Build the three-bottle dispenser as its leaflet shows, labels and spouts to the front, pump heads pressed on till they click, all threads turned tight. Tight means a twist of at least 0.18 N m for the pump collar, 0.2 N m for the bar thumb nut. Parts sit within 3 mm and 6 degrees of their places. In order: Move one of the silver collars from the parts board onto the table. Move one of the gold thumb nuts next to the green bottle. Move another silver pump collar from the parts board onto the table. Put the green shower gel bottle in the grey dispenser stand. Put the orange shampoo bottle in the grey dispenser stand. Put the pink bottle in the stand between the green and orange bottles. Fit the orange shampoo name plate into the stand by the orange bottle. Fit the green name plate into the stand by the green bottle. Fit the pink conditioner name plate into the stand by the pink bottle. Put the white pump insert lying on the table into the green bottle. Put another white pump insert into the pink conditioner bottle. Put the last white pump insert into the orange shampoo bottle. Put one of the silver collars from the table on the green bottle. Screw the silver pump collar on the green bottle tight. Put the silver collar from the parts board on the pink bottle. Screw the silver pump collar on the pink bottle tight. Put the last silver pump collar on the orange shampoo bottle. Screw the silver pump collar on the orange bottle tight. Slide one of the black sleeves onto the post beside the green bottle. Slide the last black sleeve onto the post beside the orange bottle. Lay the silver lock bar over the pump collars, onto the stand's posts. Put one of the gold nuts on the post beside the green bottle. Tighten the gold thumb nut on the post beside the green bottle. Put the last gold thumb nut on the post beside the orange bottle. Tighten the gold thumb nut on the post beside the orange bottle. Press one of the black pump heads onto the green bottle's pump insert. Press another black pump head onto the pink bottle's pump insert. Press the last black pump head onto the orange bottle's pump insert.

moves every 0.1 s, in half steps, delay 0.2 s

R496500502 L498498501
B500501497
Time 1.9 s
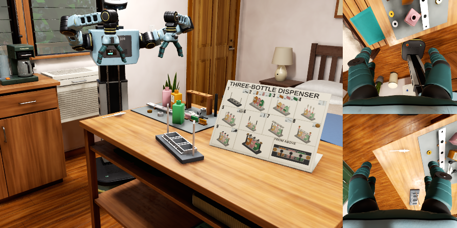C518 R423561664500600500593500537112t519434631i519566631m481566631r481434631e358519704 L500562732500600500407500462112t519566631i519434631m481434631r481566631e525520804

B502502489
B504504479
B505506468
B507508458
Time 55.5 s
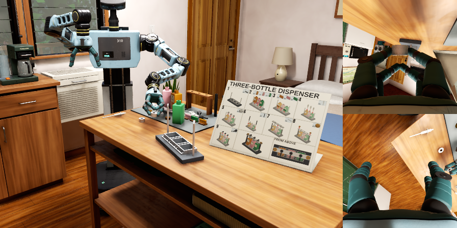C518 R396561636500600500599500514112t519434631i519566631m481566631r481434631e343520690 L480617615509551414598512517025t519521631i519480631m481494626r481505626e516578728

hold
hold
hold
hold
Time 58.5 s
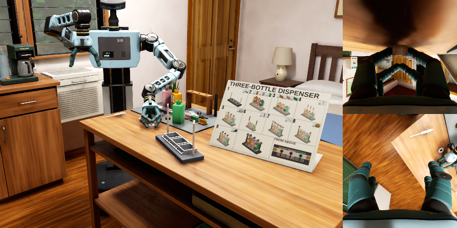C518 R396561636500600500599500514112t519434631i519566631m481566631r481434631e343520690 L477631616511551415599500513025t519521631i519480631m481494626r481506627e510583726

Lt500489497i500518494m500506497r500493497
Lt500497499i500504499m500501499r500498499
Lt500502500i500498500m500499500r500502500
Lt500503500i500496500m500497500r500504500
Lt500506500i500494500m500491501r500509501
Lt500510500i500490500m500482503r500518503
Lt500506500i500494500m500482504r500518504
Lt500502500i500497500m500486503r500514503
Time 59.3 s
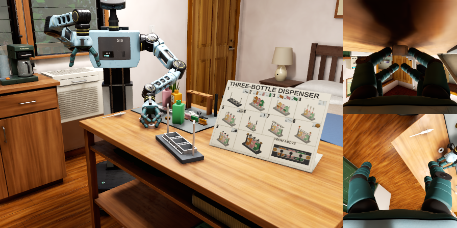C518 R396561636500600500599500514112t519434631i519566631m481566631r481434631e343520690 L477631616511551415599500513036t519526631i519474631m481488627r481512627e510583726

Lm500492502r500508502
Lm500495501r500505501
L500494504r500503500
L497480513
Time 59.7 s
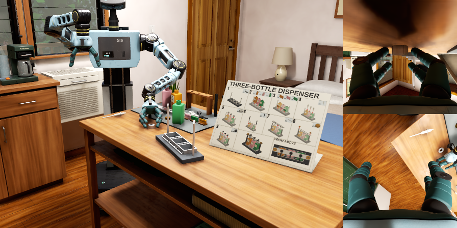C518 R396561636500600500599500514112t519434631i519566631m481566631r481434631e343520690 L477631616511551415599500513044t519530631i519470631m481473631r481528631e510583726

L498462526501500502500
L500444543505496509500
L507430566511490517500
L519420594518480531500
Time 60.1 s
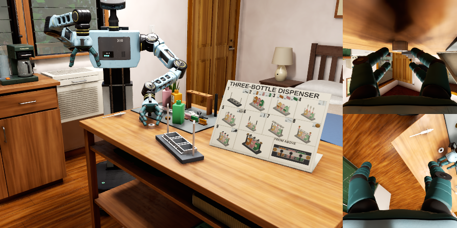C518 R396561636500600500599500514112t519434631i519566631m481566631r481434631e343520690 L477628618511551415599500513044t519530631i519470631m481471631r481530631e512582727

L532412614525474539500
L544406628527470543500
L551404633527470540500
L559404632526470536500
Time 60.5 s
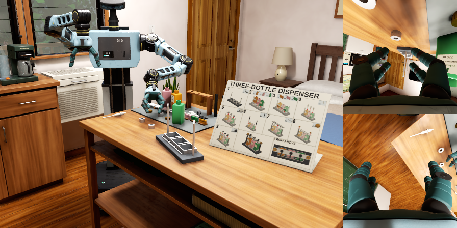C518 R396561636500600500599500514112t519434631i519566631m481566631r481434631e343520690 L480615633510561421596515524044t519530631i519470631m481471631r481530631e521577734

L564404629524470533500
L572406625525470530500
L578406624524470528500
L584406619524470528500
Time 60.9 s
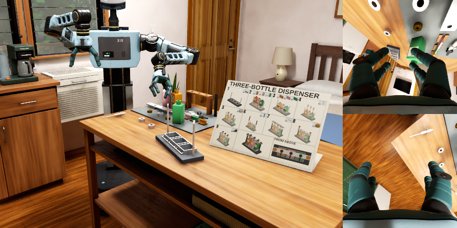C518 R396561636500600500599500514112t519434631i519566631m481566631r481434631e343520690 L490600653509572432586529542044t519530631i519470631m481470631r481530631e532565748

L589406616525468527500
L596406610525464527500
L603408607528460528500
L609410601532454531500e485448584
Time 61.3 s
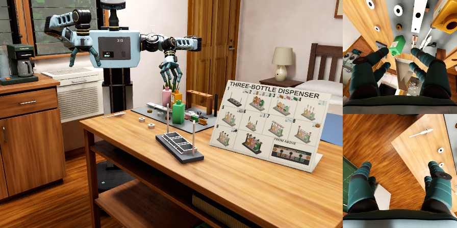C518 R396561636500600500599500514112t519434631i519566631m481566631r481434631e343520690 L504586672508582443573535559044t519530631i519470631m481470631r481530631e538549767

L606418591532452531500
L583442569527460526500
L557466545520470517500
L531484525
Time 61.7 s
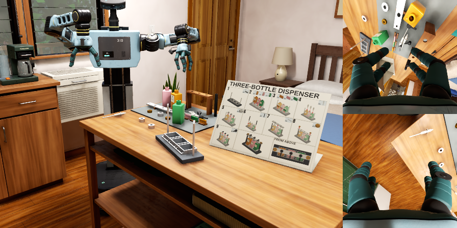C518 R396561636500600500599500514112t519434631i519566631m481566631r481434631e343520690 L521573688506591458550534580044t519530631i519470631m481470631r481530631e536538783

L513492511506492503500
hold
hold
hold
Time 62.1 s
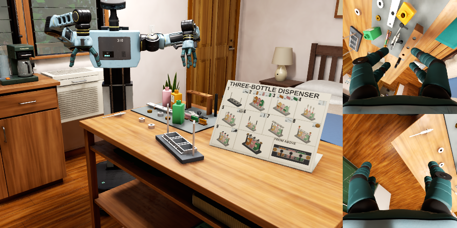C518 R396561636500600500599500514112t519434631i519566631m481566631r481434631e343520690 L527570692504593465540531586044t519530631i519470631m481470631r481530631e535537785

hold
hold
L496500502
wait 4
B501496502
B502490505
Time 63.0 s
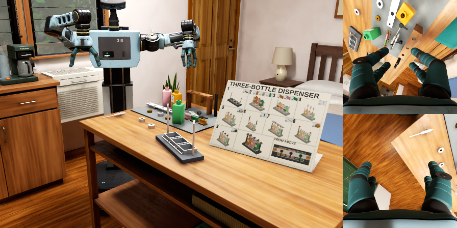C518 R396561636500600500599500514112t519434631i519566631m481566631r481434631e343520690 L527570692504594465540530586044t519530631i519470631m481470631r481530631e535537785

B503483508
B505478511
B507472514
B508466516
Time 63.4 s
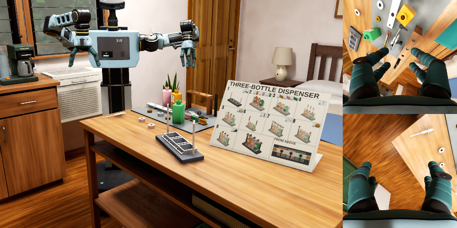C518 R395561634500600500599500515112t519434631i519566631m481566631r481434631e340520687 L525570692505594465539530587044t519530631i519470631m481470631r481530631e532537785

B509460519
B510455522
B511451524
B512447526
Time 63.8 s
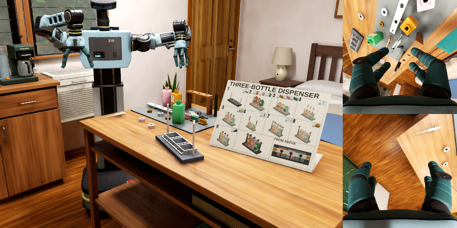C518 R388561628500600500598500520112t519434631i519566631m481566631r481434631e331520679 L515570692506594465535530589044t519530631i519470631m481470631r481530631e517537785

B514443528
B515439530
B515436531
B516433532
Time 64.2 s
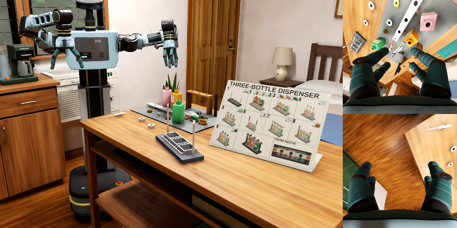C518 R378561619500600500596500527112t519434631i519566631m481566631r481434631e317520664 L499570692509594466528530591044t519530631i519470631m481470631r481530631e495537785

B517431533
B517430534
B517429535
B517428535
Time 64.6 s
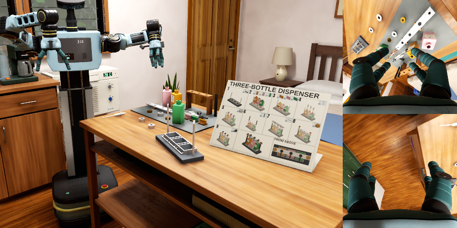C518 R366561605500600500593500536112t519434631i519566631m481566631r481434631e302520645 L479570690512594467519530593044t519530631i519470631m481470631r481530631e466537782

B517429535
B517430535
B517430534
B517432533
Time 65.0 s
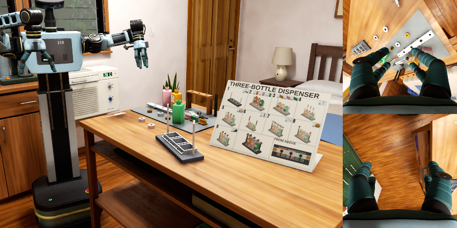C518 R355561589500600500589500546112t519434631i519566631m481566631r481434631e287520622 L459570686516594469509530595044t519530631i519470631m481470631r481530631e436537776

B516435532
B515438531
B514440529
B513444527
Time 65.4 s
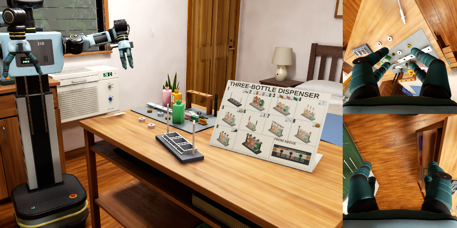C518 R346561573500600500584500555112t519434631i519566631m481566631r481434631e275520599 L440570679519594470499530595044t519530631i519470631m481470631r481530631e408537767

B512449525
B511453523
B510458520
B508463518
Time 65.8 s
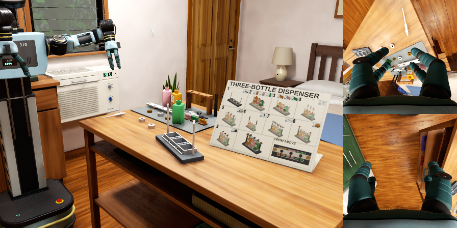C518 R340561559500600500579500562112t519434631i519566631m481566631r481434631e267520579 L424570673522594472491530595044t519530631i519470631m481470631r481530631e386537758

B507469515
B506475513
B504481509
B502486506
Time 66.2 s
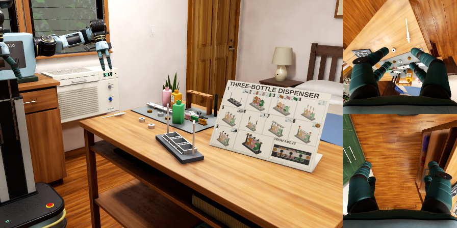C518 R336561549500600500575500566112t519434631i519566631m481566631r481434631e263520565 L414570668523594473486530594044t519530631i519470631m481470631r481530631e371537751

B501493503
B502498502
B507499500
B514497500
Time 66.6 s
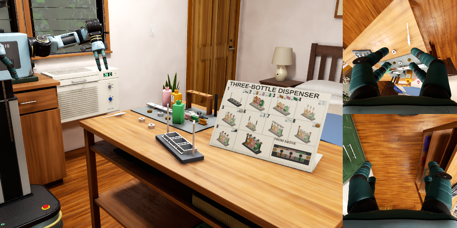C518 R335561546500600500574500567112t519434631i519566631m481566631r481434631e261520560 L411570666524594474484530594044t519530631i519470631m481470631r481530631e365537748

B521495500
B528493500
B535491500
B540490500
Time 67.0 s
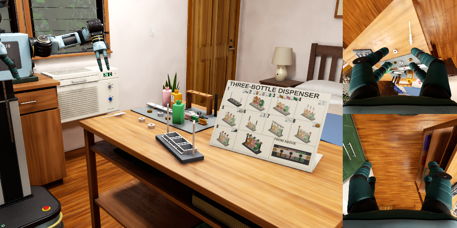C518 R338561542500600500574500567112t519434631i519566631m481566631r481434631e264520555 L414570662523594473484531594044t519530631i519470631m481470631r481530631e369537743

B545489500
B549488500
B553487501
B555487501
